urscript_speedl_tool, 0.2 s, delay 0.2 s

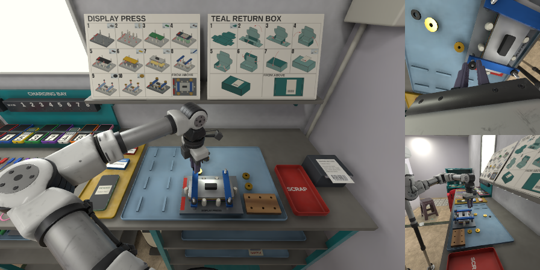R -27 471 406, 0 100 0, 50 0 -86, 18. Base. Head 0 38. Camera 563, 0 62 79, 100 0 0

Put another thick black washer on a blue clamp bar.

speedl(in_tool([-0.001, 0.000, 0.026, 0.00, 0.00, 0.00]), a=5)
rq_move(230)
set_base([0.000, 0.000, 0.00])
set_head([0.00, 0.00])
